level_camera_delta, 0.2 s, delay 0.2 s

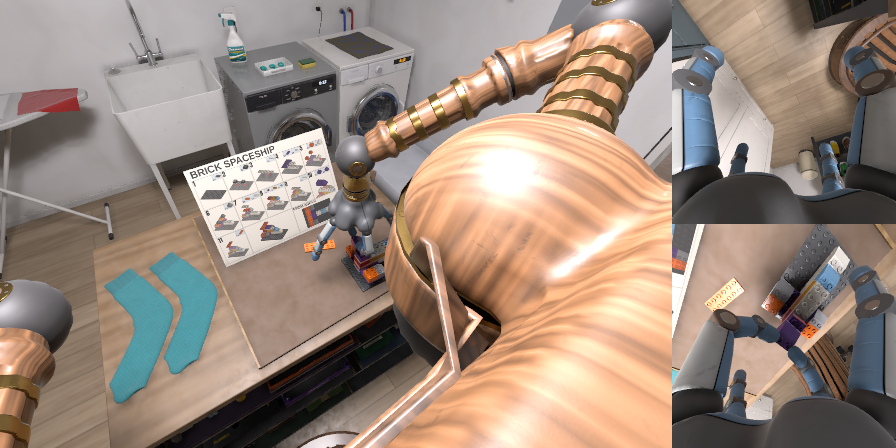R 56 657 521, 6 100 4, 37 1 -93, 25, tips 0 -22 163, 115 0 177, 0 22 163, -117 0 177. L -705 598 -107, 0 100 0, 65 0 76, 195, tips 0 110 179, 110 0 179, 0 -110 179, -110 0 179. Base. Head -50 48. Camera 1666, 0 75 66, 100 0 0

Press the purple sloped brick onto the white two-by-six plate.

R518503503500494499485t500508494i500500500m500487492r499500499 L499501500 B500500500
